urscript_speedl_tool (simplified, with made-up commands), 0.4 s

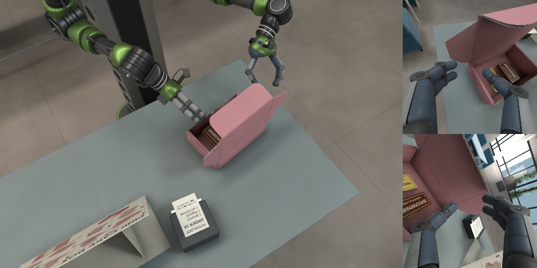R -41 786 496, 73 34 -59, -5 -84 -54, 46, tips 0 -32 145, 12 31 146, -12 31 146. L 179 820 641, 12 62 -77, -99 -2 -17, 46, tips 0 32 145, 12 -31 147, -12 -31 147. Base. Camera 1004, -4 87 48, 100 4 0

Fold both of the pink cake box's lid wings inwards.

right: speedl(in_tool([-0.093, 0.072, 0.062, 0.66, 0.14, 0.69]), a=5)
right: rq_move(163)
right: set_thumb([0.000, 0.000, 0.000])
right: set_index([0.000, 0.000, 0.000])
right: set_middle([0.000, 0.000, 0.000])
left: speedl(in_tool([0.063, -0.134, 0.028, -0.25, 0.22, 0.36]), a=5)
left: rq_move(163)
left: set_thumb([0.000, 0.000, 0.000])
left: set_index([0.000, 0.000, 0.000])
left: set_middle([0.000, 0.000, 0.000])
set_base([0.000, 0.000, 0.000])
